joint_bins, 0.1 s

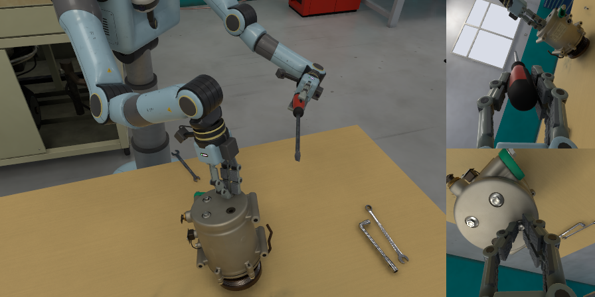R joints 45 27 76 24 -103 0, 611 -453 231, 29 -2 -96, 12 99 2, 7. L joints 55 -9 21 97 -78 -4, 639 -83 253, 11 -98 14, -22 -17 -96, 30. Torso joints 461. Camera 851 -938 824, -35 67 -65, 88 47 1

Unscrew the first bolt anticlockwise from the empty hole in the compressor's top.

128 128 129 128 128 86 15 128 128 129 128 128 128 2 128
